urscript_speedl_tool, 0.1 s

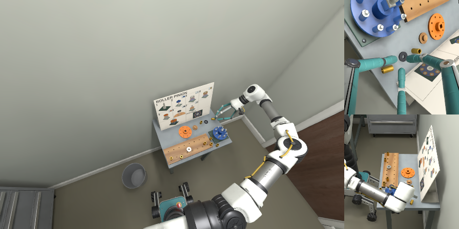R 329 837 476, -57 81 -14, -71 -40 57, 21, tips 0 -16 199, 15 9 200, -14 8 200. Base. Camera 1724, 0 86 52, 100 1 0

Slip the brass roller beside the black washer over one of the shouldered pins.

speedl(in_tool([-0.071, 0.013, 0.024, -0.31, 0.01, 0.63]), a=5)
rq_move(224)
set_thumb([0.000, 0.000, 0.000])
set_index([0.000, 0.000, 0.000])
set_middle([0.000, 0.000, 0.000])
set_base([0.000, 0.000, 0.00])
